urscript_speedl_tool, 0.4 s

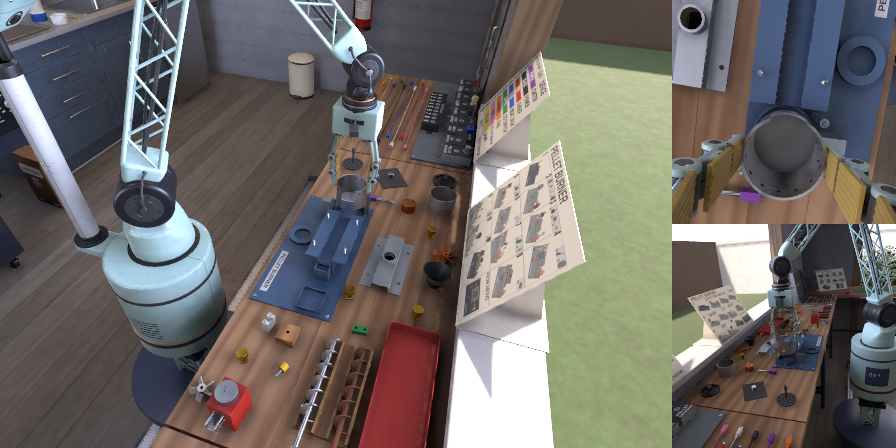R 72 678 955, -1 100 0, -95 -1 31, 89. Base. Camera 823, 2 66 75, 100 -3 0

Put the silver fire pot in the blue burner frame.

speedl(in_tool([0.000, 0.001, 0.077, 0.02, 0.00, 0.01]), a=5)
rq_move(140)
set_base([0.000, 0.000, 0.000])
